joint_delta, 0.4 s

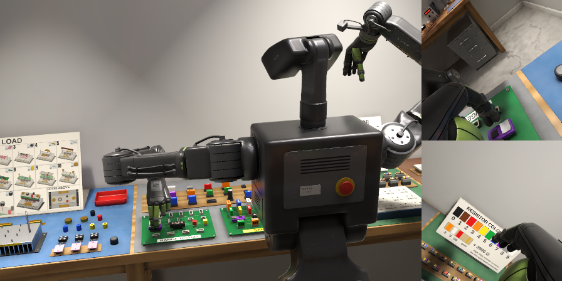R joints 132 58 -81 100 -85 102 -137, 424 -283 470, 0 0 -100, 100 0 0, 96, tips 15 -12 123, 21 106 124, 4 106 125, -13 107 122, -28 104 102. L joints 71 62 -86 84 98 -112 -155, 359 412 39, -3 1 -100, 100 2 -3, 23, tips 16 -28 124, 22 -66 126, 9 -66 125, -10 -43 57, -22 -41 51. Torso joints 450. Base. Camera -997 371 753, 94 -11 -31, -13 -99 -5

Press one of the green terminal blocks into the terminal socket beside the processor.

R500499500498500500499500t500500500 L529466509354601516623501t500501500i501500499m497500501r500501507l501502508 T499 B500500500
